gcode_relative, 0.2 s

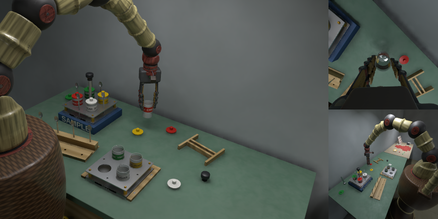R 743 48 134, 1 0 -100, 81 -59 1, 47. Base. Camera -297 -838 896, 69 52 -50, 64 -77 8

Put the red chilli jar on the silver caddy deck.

G91 G1 X-40.8 Y-13.5 Z9.5 A0.0 B0.0 C0.0 S44.1
